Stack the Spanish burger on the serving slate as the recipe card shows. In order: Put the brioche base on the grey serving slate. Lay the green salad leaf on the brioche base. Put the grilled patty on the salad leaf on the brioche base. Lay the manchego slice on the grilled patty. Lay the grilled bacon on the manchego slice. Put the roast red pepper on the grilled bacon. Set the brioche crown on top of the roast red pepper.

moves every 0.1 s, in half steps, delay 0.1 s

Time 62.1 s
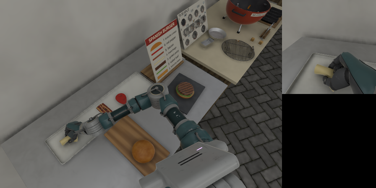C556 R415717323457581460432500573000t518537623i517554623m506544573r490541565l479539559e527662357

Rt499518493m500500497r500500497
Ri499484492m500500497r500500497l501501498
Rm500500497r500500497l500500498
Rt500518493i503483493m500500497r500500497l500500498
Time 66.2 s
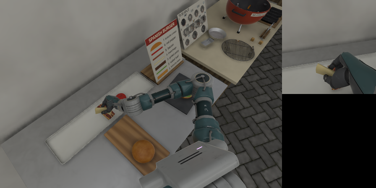C556 R463695357440578481470501595000t517538624i517555625m506545563r490543556l478542551e581649363

R595504551502526501500t499503499i500497499m500499502r500499502l501499502e592490471
R596504549500526500500m500499503r500499502l500499502e590490466
R597504547500526500500r500499502l500499502e586486462
R598502546500528500500t499503499i500497499m500500502r500499502l500499502
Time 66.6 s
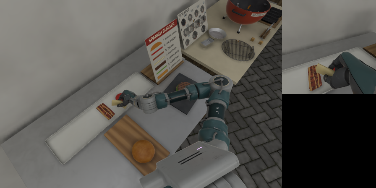C556 R483696369437577492488501599000t516537624i516555625m506544566r490542558l478541553e599647356

R599500544501528498500t499502500i500498500m500500502r500499502
R600498542501528498500t499501500i500499500m500500503r500499502l501499502
R601496540501528498500m500500503r500500502
R601494538501530498500i500498499m500500503r500500502l501500502
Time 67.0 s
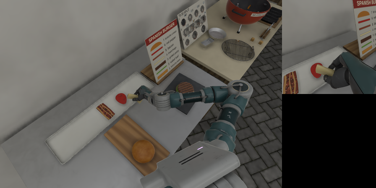C556 R503696378437578505508500600000t516537624i516555626m506544569r490541561l479540555e615644346

R600490538499530497500r500500502l500500502
R601486534499530497500m500500502r500500502
R602482532499532497500
R602480528499532497500r500500501
